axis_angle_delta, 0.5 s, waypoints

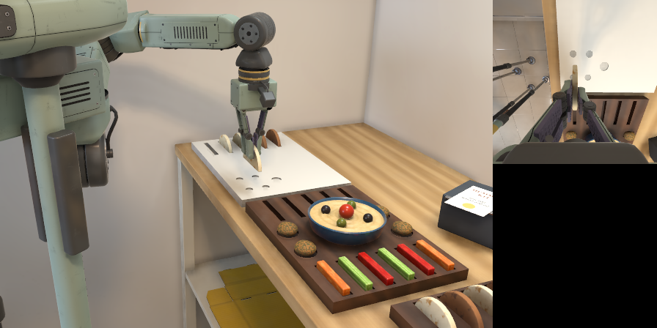R 600 -100 116, 0 0 -100, 86 -52 0, 8. Base. Camera -270 -729 517, 74 55 -38, 60 -80 2

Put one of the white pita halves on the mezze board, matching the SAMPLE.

position: -5.3 -8.9 -3.1; rotation: -0.40 0.47 -0.79 0.4; gripper: 0.8
base: 0.0 0.0 0.0
